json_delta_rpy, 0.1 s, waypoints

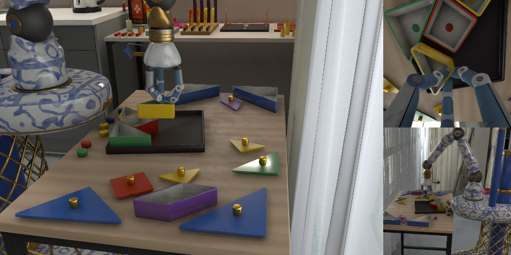R 418 -45 97, -3 -4 -100, 56 83 -5, 5, tips 0 -6 146, 11 7 148, -11 7 147. Base. Camera 679 -902 409, -20 90 -40, 98 20 -3

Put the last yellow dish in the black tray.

{"arm": {"position": {"x": 0.9, "y": 0.0, "z": -16.4}, "rotation": {"roll": -0.1, "pitch": 0.1, "yaw": -0.1}, "grip": 0.00, "thumb": {"thumb_x": 0.0, "thumb_y": 15.3, "thumb_z": -9.2}, "index": {"index_x": -7.7, "index_y": -12.6, "index_z": -6.1}, "middle": {"middle_x": 7.6, "middle_y": -12.0, "middle_z": -5.9}}, "base": {"forward": 0.0, "left": 0.2, "turn_left": 0.0}}
